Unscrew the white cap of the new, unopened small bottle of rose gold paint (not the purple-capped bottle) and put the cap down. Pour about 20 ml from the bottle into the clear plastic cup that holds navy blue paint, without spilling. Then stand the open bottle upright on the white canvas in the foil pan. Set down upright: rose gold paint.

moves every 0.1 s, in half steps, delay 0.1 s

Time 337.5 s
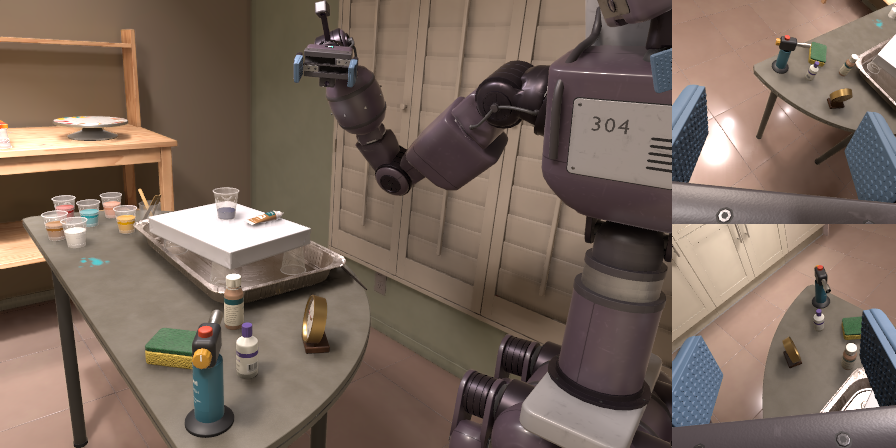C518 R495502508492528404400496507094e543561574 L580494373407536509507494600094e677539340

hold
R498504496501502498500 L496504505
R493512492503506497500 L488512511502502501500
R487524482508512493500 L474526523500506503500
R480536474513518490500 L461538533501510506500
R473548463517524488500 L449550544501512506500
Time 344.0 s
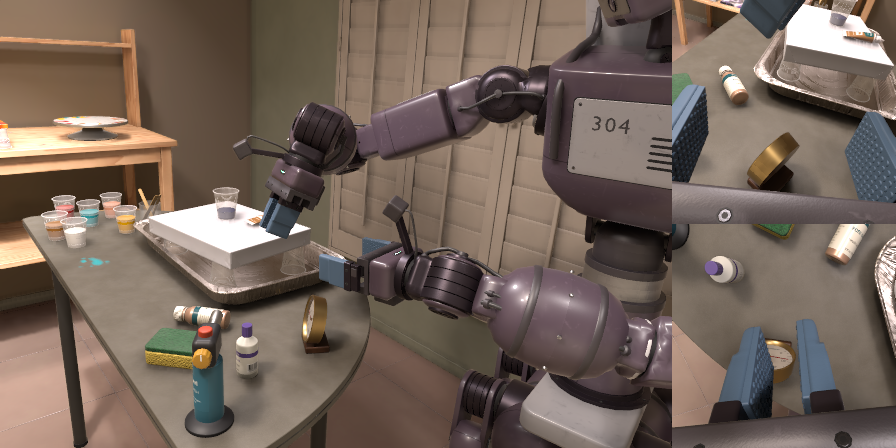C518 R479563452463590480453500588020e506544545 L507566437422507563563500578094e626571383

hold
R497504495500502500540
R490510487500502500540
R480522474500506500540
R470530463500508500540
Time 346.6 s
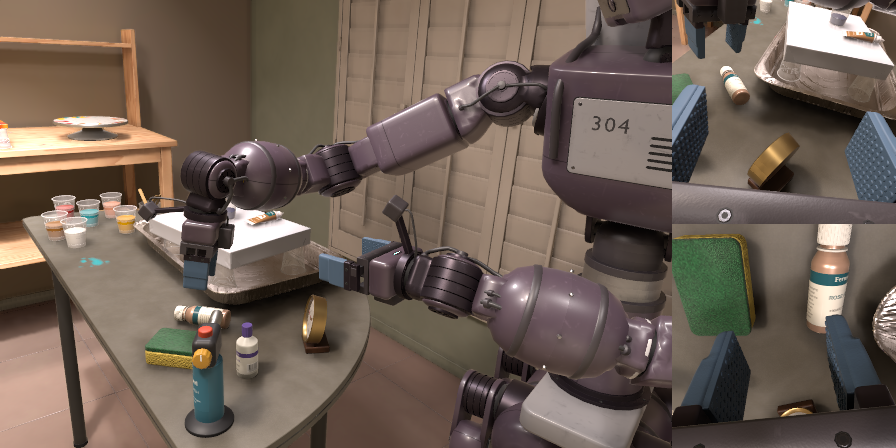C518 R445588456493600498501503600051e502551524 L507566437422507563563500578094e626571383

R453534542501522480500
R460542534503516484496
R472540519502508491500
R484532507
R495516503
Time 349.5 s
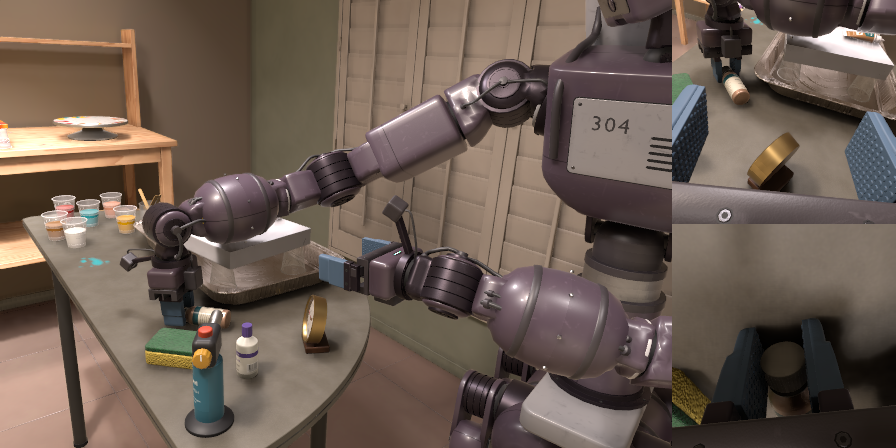C518 R434612465507600499516500599026e502554513 L507566437422507563563500578094e626571383

R476498488
R472500487
R473500489
R481500492500500500522
R491500495
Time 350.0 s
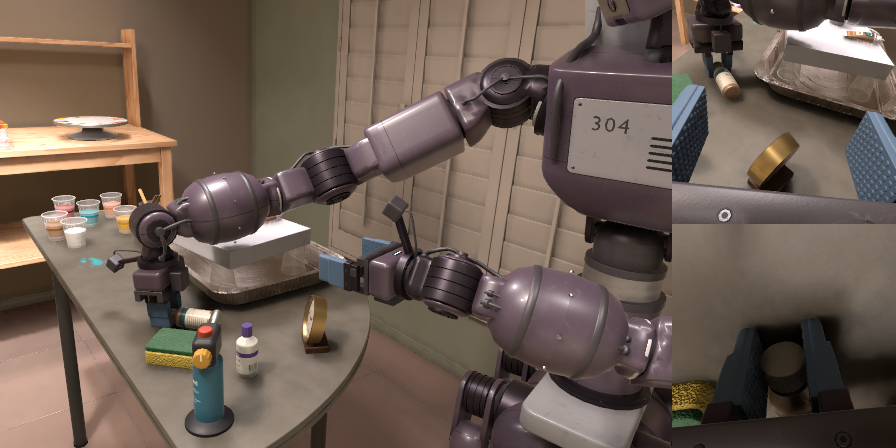C518 R428612462507600499516500599026e500550504 L507566437422507563563500578094e626571383

hold
hold
hold
hold
R501500498
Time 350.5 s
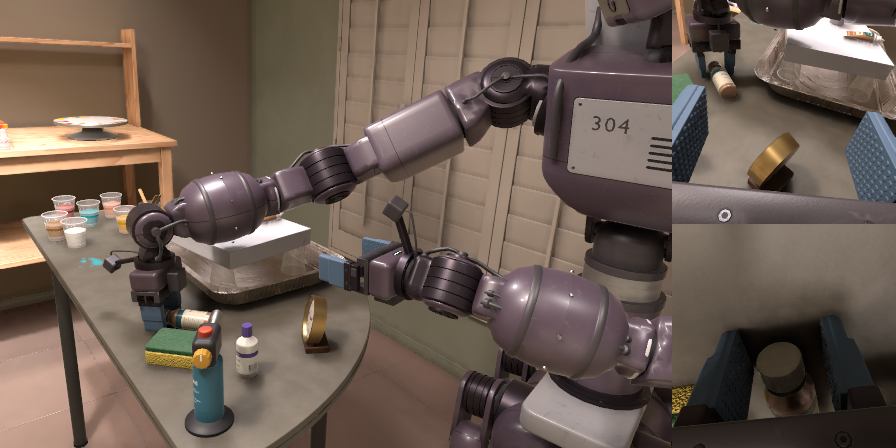C518 R428612462507600499516500599048e499549503 L507566437422507563563500578094e626571383

R510500498
R521500496e511520522
R538502494
R550502492
R546500494
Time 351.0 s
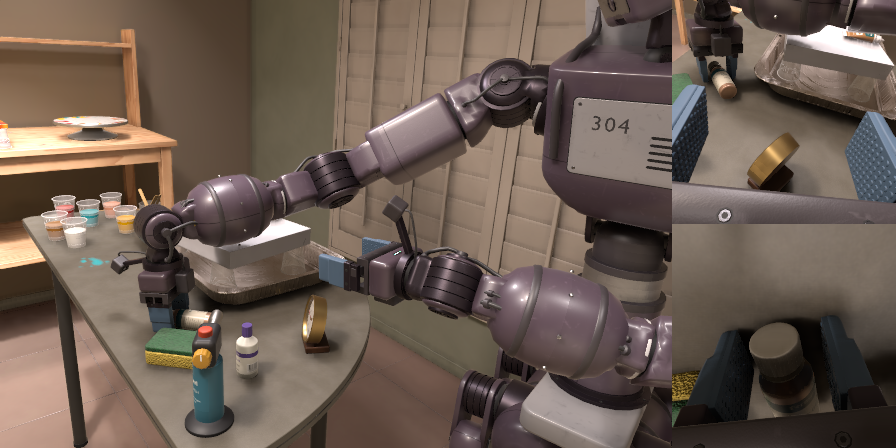C518 R434613461507600499516500599048e502554510 L507566437422507563563500578094e626571384

R534498496
R517500498
hold
hold
R501500498
hold
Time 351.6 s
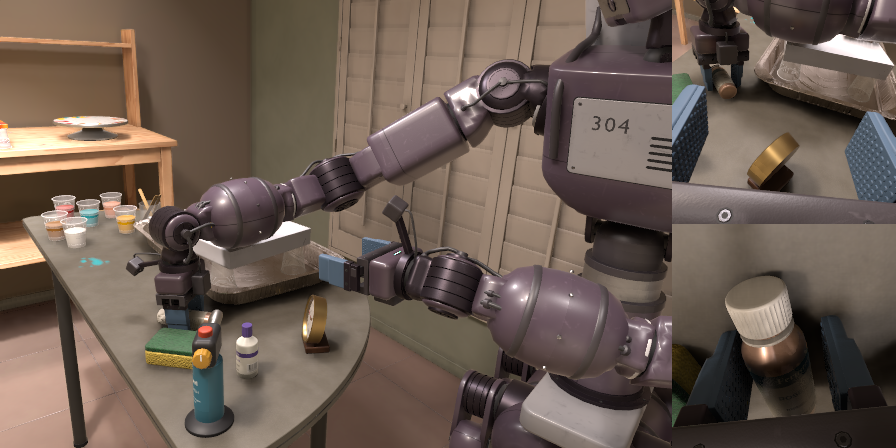C518 R439612460507600499516500599048e504556514 L507566437422507563563500578094e626571384

R500500500500500500478
hold
hold
hold
hold
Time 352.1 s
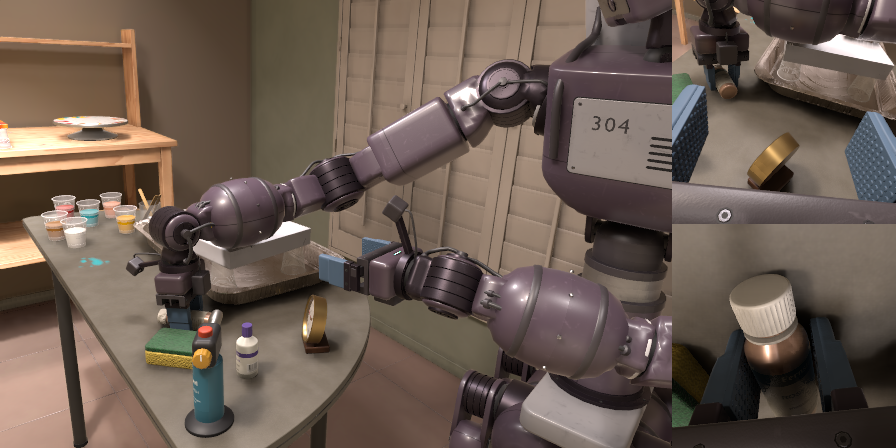C518 R439612460507600499516500599032e504556514 L507566437422507563563500578094e626571384

hold
R501492498500500500493 L500498500499502502500
R503480497497498503504 L501496498496506502500
R507458495495494506500 L504490498490510502497
R513434493491490508500 L505484497482516503500
R520416488487484513500 L507480498477522507494
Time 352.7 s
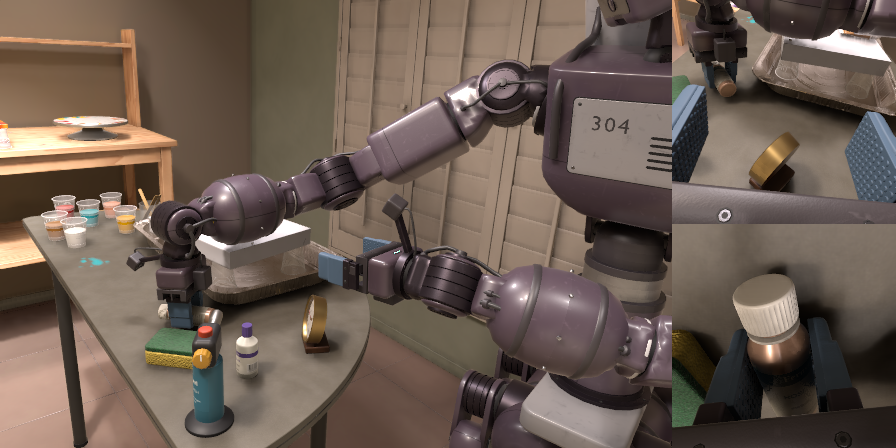C518 R440607459504600497513503599032e504555519 L507565437425509566567504575094e625569382

R529418483481478518500e510498557 L507478495474528507500
R536432478478474521500 L508476496471530507492
R540452476477474522500 L506474492471530507500
R540464476477474522500 L508476493471528507497
R540468476477474522500 L509476492471528507500
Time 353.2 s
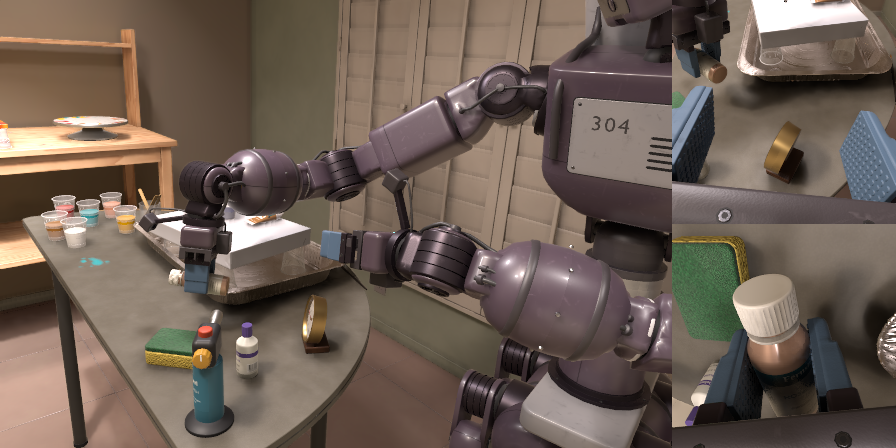C518 R448590454490597480492520598032e508556532 L509559435442522578581524553083e619560377

R540466473477474522500 L509478492471530507497
R541468474477474522500 L508478491471530507500
R543468475475474521500 L508476493471530507497
R543466475475474521500 L508476493471528507500
R544466474477472522500 L509476492471528507500
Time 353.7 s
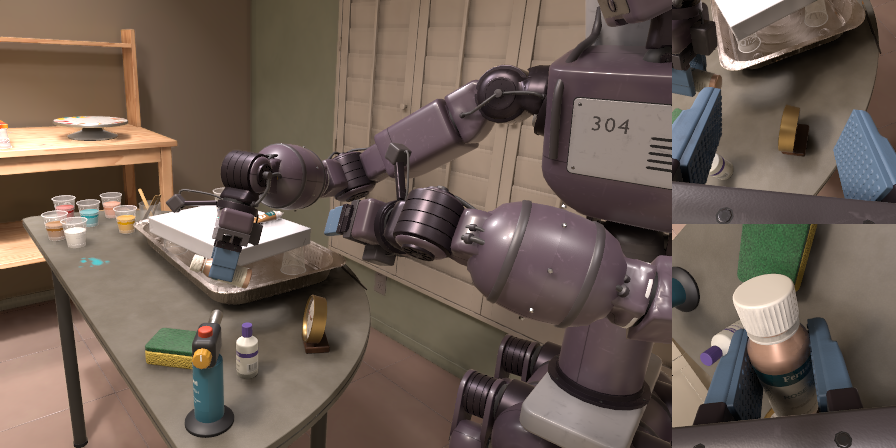C518 R459582448479588457465535587032e513559542 L511553433461540583589540523077e612547373

R543470475477472522500 L509476489471530507500
R543472475477474522500 L507476488471530507495
R544474474477474522500e530524517 L506476489471530507500
R547474474477474522500 L506476489471528507497
R547478474477474522500 L508476491469528506500
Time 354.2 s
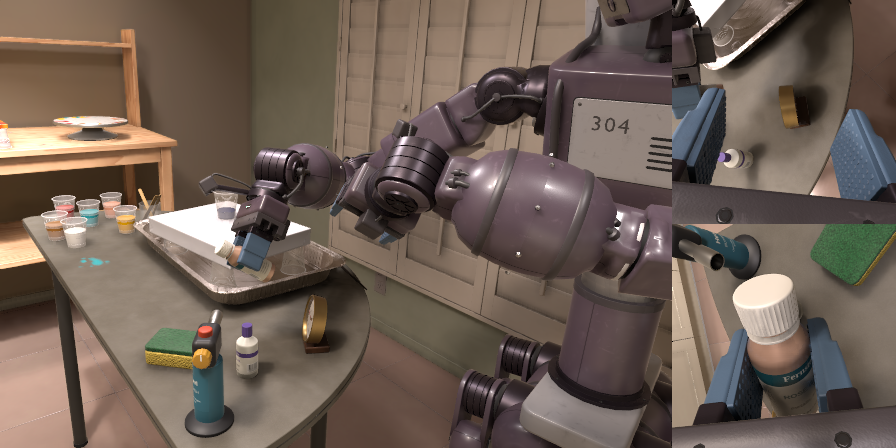C518 R470574442476572435439541568032e520563547 L513547431478558578587547489069e605533372

R547482476477474522500 L509478489469530506497
R547484476477472522500 L507476488471530507500
R548486475477472522500 L506476487471530507500
R548490475477474522500 L506474487471530507500
R548494475477474522500 L504476488471528507495
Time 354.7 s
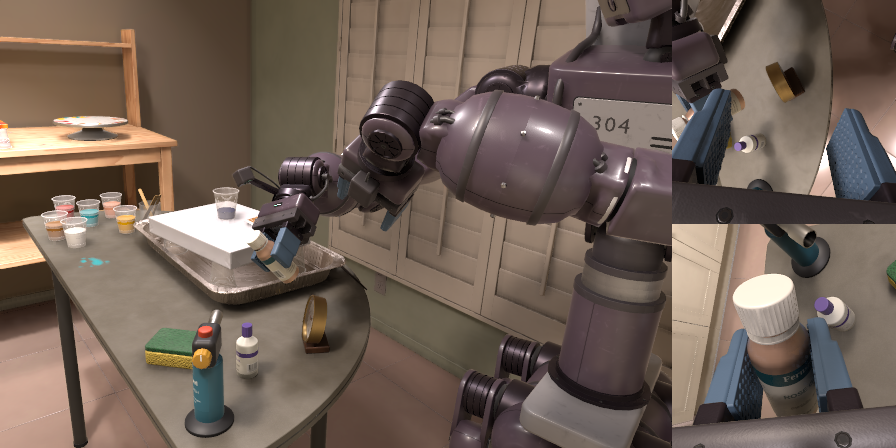C518 R483570436481553417418538543032e527568550 L515541428492576564577545456066e600520373

R550496476477474522500 L504480488471528507500
R551494475477472522500 L503486490471530507500
R553494476475472521500 L501494493471530507500
R552496477477472522500 L498506496471528507495
R552496477477474522500 L496516499471528507500
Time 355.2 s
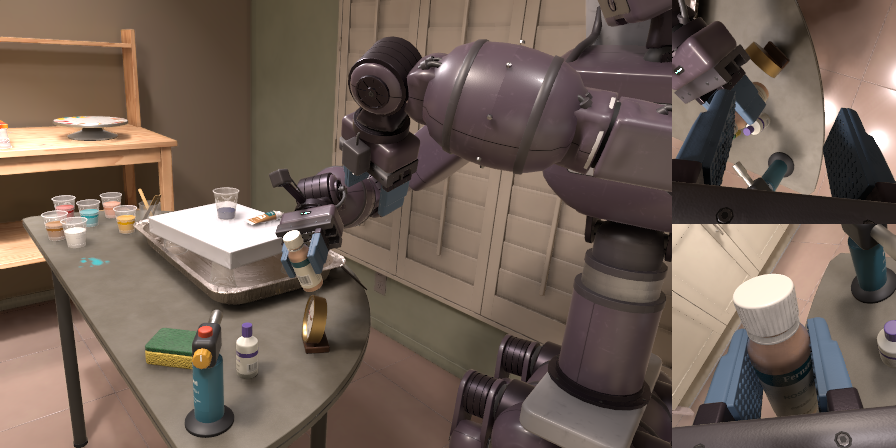C518 R495568430493532406405527516032e531570552 L516538426501590544560535428056e596510377

R553496476477474522500 L493520499471530507500
R554494477476472524500 L492522501471530507500
R550494479477474522500 L492522501471528507496
R546496481478476521500 L493522502471528507500
R538498484482480516500 L492520501471528507500
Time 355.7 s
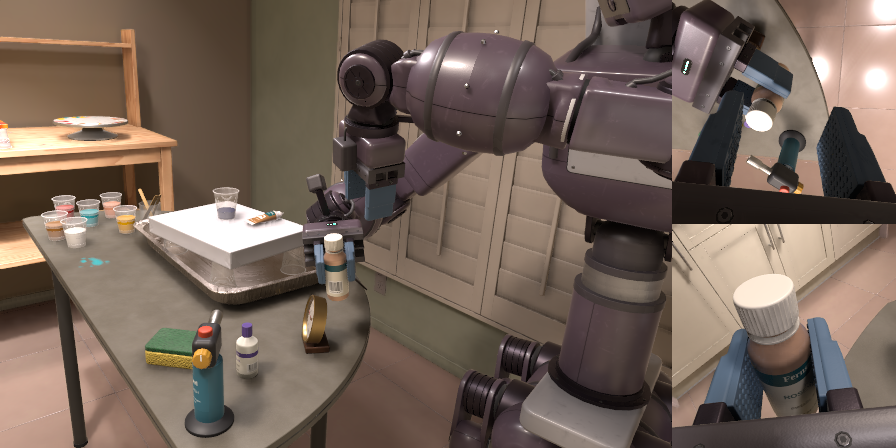C518 R508567424510513401401508491032e536576549 L514543426503598519538517409052e592505383

R526498490488486511500 L493518499474526507500
R515498494495492506500 L494514501479522507500
R507500498497496503500 L496510502486514504500
L497506500492508501497
L497502500497504500497
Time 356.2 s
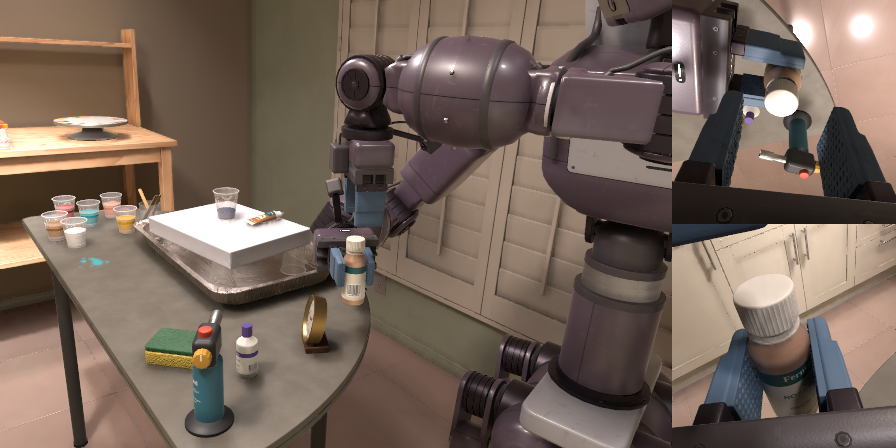C518 R513567422519506402402500481032e539580546 L512547426500600501520501402052e590502386

L500500500499500502497
hold
L500500500500500500500
hold
hold
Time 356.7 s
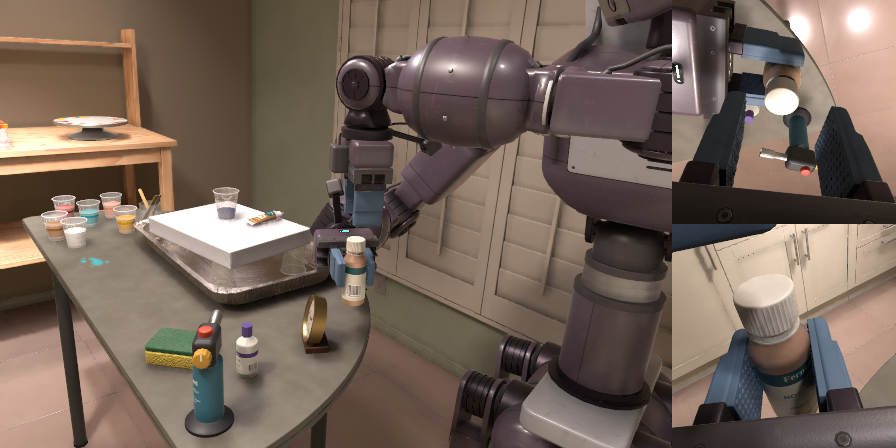C518 R513567422519506402402500481032e539580546 L512547426500600500519500402049e590502386

hold
R500498500500500500490 L497512500
L493526499500500500495
R500500500 L491540498
L493544499500500500488
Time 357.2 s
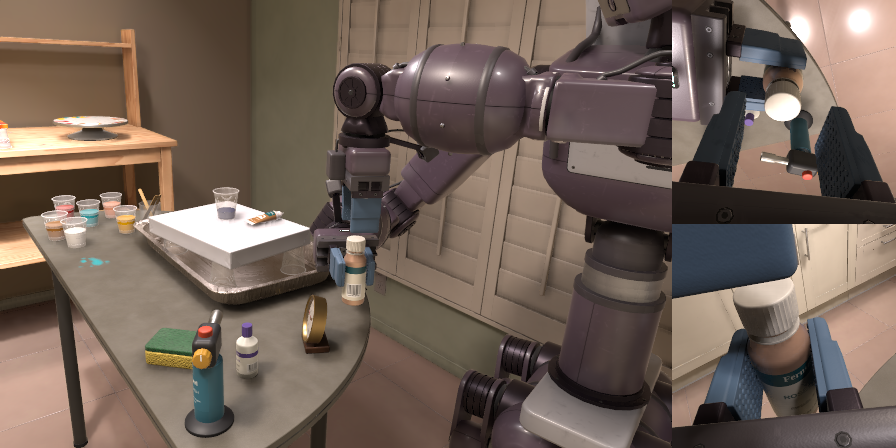C518 R513567422519507402402500481032e539580546 L511551426500600500519500402049e589505387

L497542500
L497534500
L498518499
hold
hold
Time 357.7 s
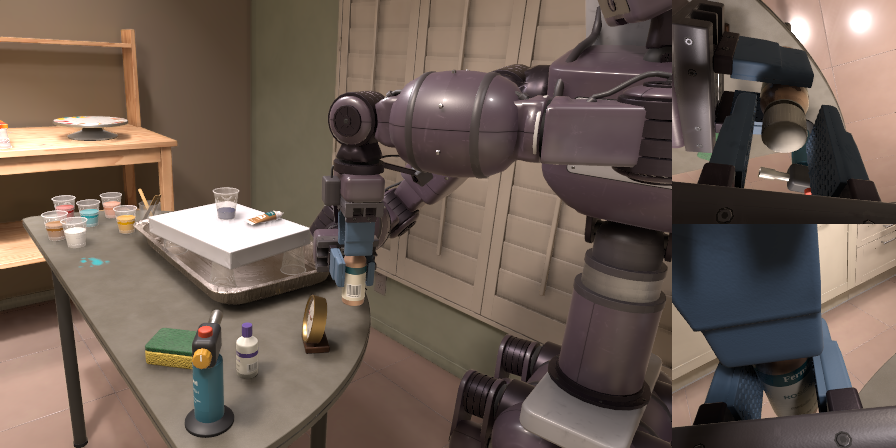C518 R513567422519506402402500481032e539580546 L510558426500600500519500402037e589508388

hold
hold
L500500500500498500463
hold
L500500500500500500500
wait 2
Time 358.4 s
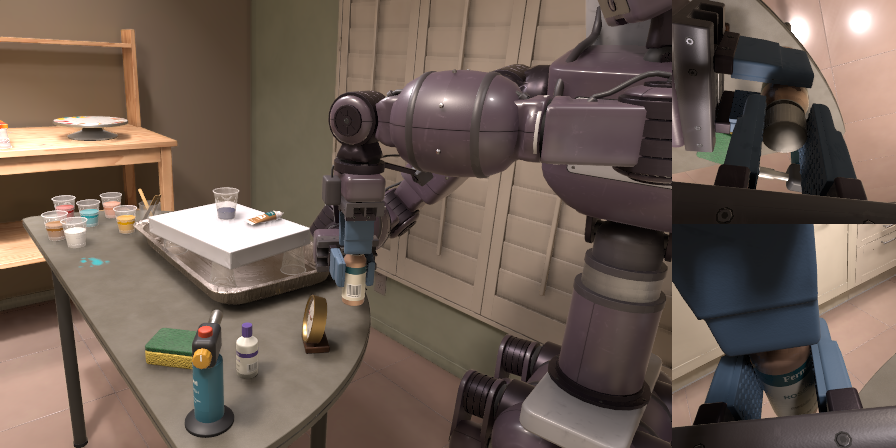C518 R513567422519507402402500481032e539580546 L510558426500600500519500402026e589508388

hold
L500500500500488500500
L500500500500466500500
L500500500500436500500
L500500500500406500500
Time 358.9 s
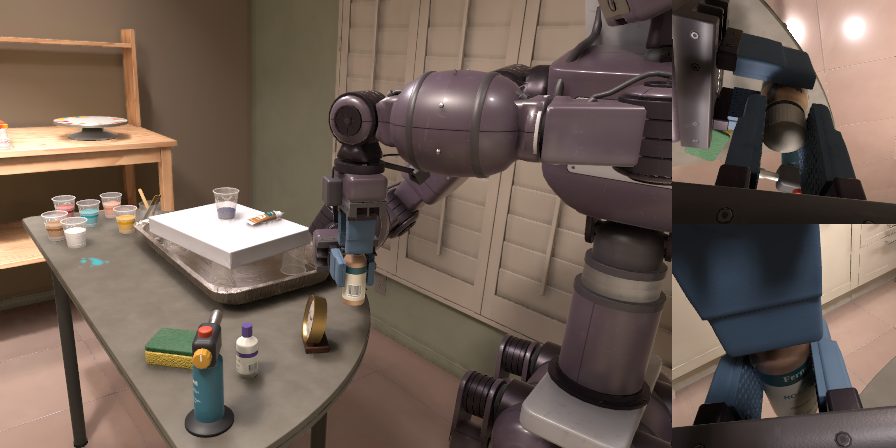C518 R513567422520506402402500480032e539580545 L511558426500600500538500408026e589508388

L500500500498388499500
L500500500498382499500
L499500502498382499500e500510500
L500500500499382502500
L500500500500384500500
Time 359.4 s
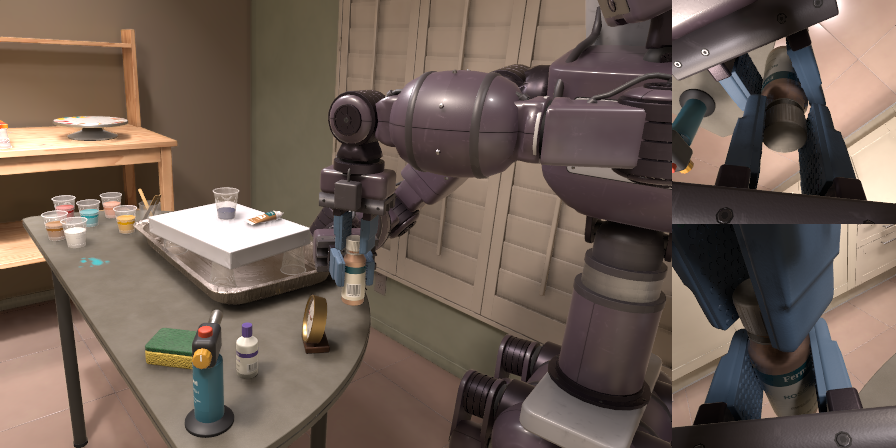C518 R513567422519506402402501481032e539580546 L511558425500600500598500481026e589510388

L499498502500384500500
L499498502498382499500
L499500502498382499500
L500500500500384500500
L500500500499384502500
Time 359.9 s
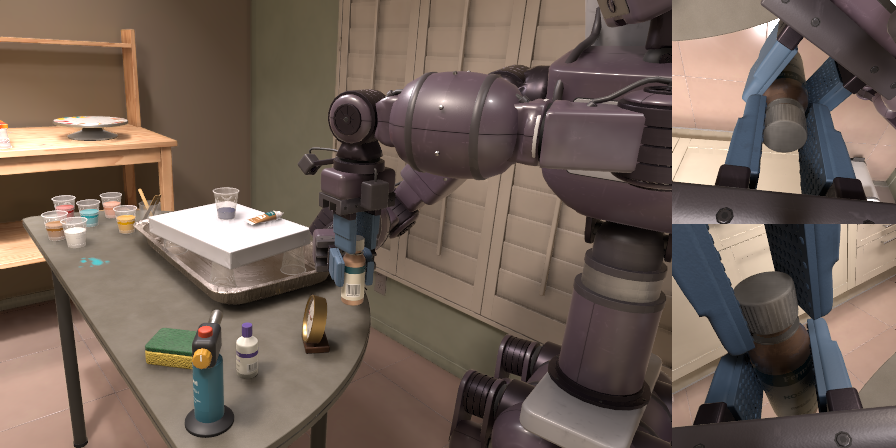C518 R513567422518506402402501482032e539580546 L511557425500600500569500573026e589510388

L499500502499382502500
L497500500498382499500e501510506
L497500500500384500500
L498500499500384500500
L498500499499382502500
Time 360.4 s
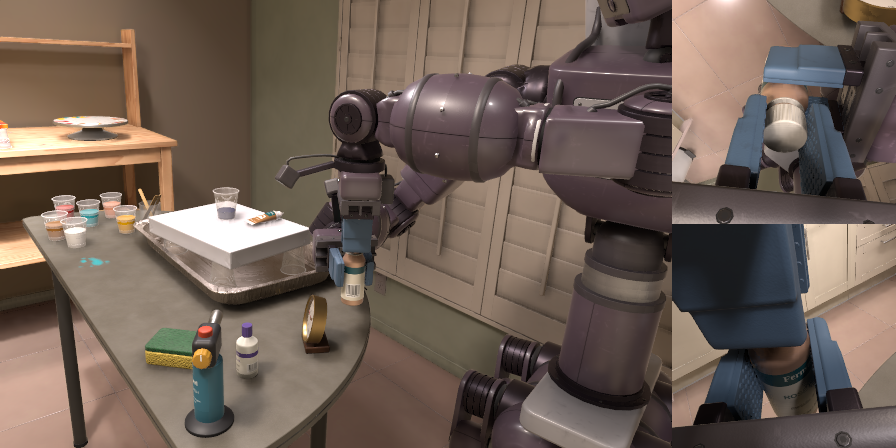C518 R513567422518507402402501482032e539580546 L511557426500600500475500597026e589511388

L498500499498382499500
L498500499500382500500
L498500499500384500500
L498498499499384502500
L498496499498382499500e500510503
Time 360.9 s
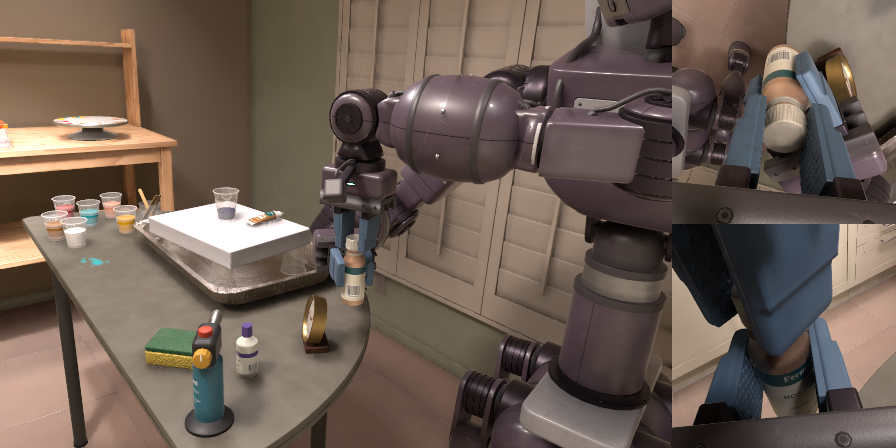C518 R513567422518507402402500481032e538580546 L511557426500600500405500531026e589512388

L498496499498382499500
L500496497500382500500
L498494499499396502500
L498494499500416500500
L500496500498446499500
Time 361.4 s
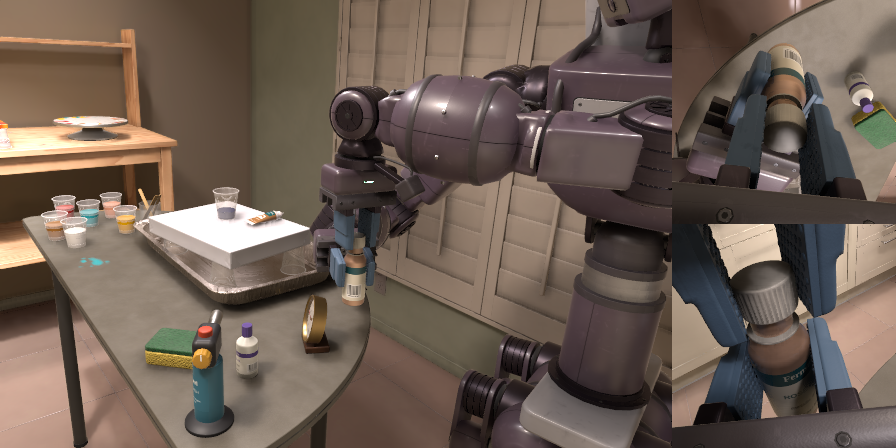C518 R513567422519507402402500481032e539580546 L510556426500600500418500443026e589514389

L501498498500474500500
hold
L500500500500500500500
hold
hold
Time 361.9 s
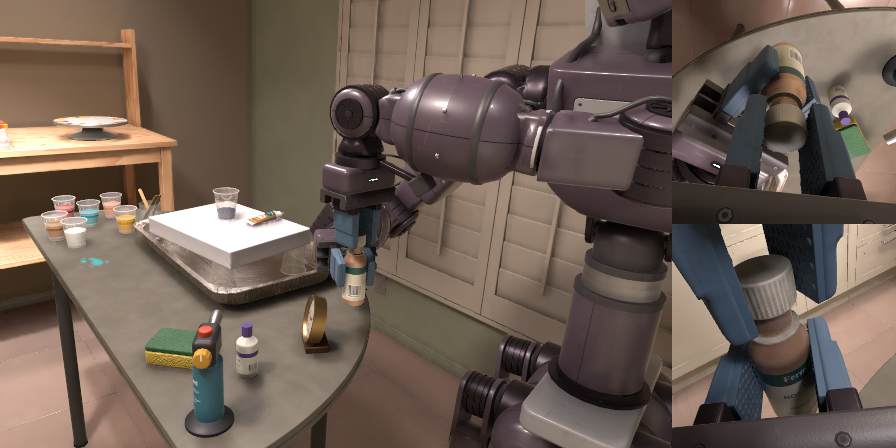C518 R513567422519507402402500481032e539580546 L510556426500600500425500434026e589514389

hold
hold
Le500482497
Le498468496
L501492498
L500480500
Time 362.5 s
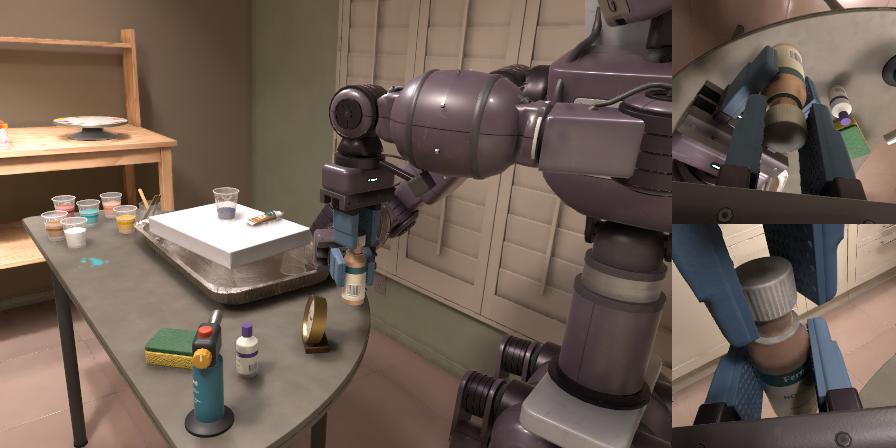C518 R513567422519507402402500481032e539580546 L511555426500600500425500434026e589510388

L497464497500502500500
L494452498499504502500
R498498506 L488462496498510506500
R493498512500502500500 L479480494497518513500
R484498526500506500500 L473496491496522515500
